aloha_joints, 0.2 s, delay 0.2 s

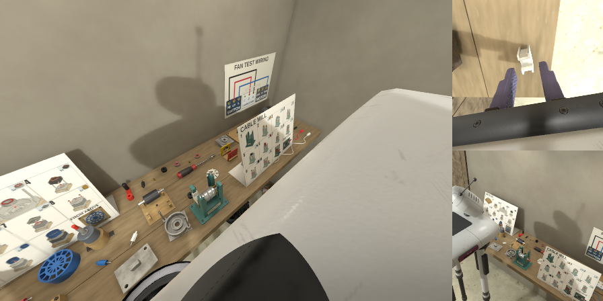R joints -111 91 90 87 90 89 100, 463 528 70, 0 1 -100, -97 -24 -1, 34. Torso joints 662. Base. Camera 232 -54 607, 54 -48 -69, -66 -75 0
[-1.930, 1.580, 1.577, 1.517, 1.567, 1.559, 1.746, 0.30, 0.662, 0.000, 0.000, 0.000]

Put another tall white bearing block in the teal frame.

[-1.920, 1.544, 1.620, 1.517, 1.608, 1.518, 1.721, 0.31, 0.662, 0.000, 0.000, 0.000]
